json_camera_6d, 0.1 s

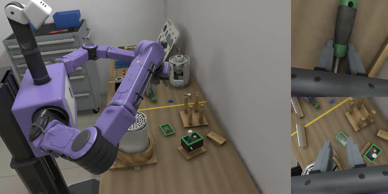R 62 -59 888, 24 36 90, 95 9 -29, 30. L 30 -26 1388, 17 96 24, -96 22 -16, 26. Base. Camera 763, -9 -83 -55
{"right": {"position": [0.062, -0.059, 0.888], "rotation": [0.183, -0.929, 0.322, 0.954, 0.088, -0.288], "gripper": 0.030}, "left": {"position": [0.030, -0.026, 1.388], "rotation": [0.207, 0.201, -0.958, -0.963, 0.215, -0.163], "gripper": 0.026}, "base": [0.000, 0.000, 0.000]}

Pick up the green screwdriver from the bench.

{"right": {"position": [0.062, -0.059, 0.888], "rotation": [0.183, -0.929, 0.322, 0.954, 0.088, -0.288], "gripper": 0.030}, "left": {"position": [0.030, -0.026, 1.388], "rotation": [0.207, 0.201, -0.958, -0.963, 0.216, -0.162], "gripper": 0.016}, "base": [0.000, 0.000, 0.000]}
